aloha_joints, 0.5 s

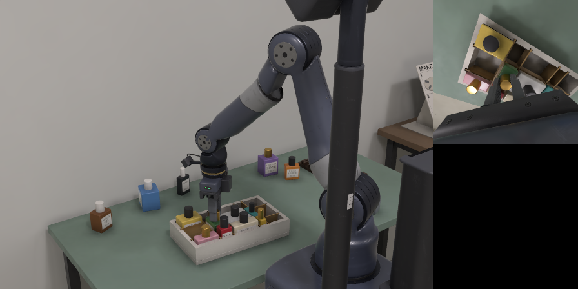R joints -24 29 105 0 47 -16, 398 153 89, -1 -1 -100, 66 -75 0, 23. Torso joints 518. Base. Camera -799 908 899, 77 -49 -39, -55 -84 -2
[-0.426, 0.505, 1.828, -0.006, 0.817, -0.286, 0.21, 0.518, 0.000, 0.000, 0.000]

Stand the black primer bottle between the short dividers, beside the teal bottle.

[-0.428, 0.501, 1.828, -0.007, 0.823, -0.283, 0.34, 0.518, 0.000, 0.000, 0.000]
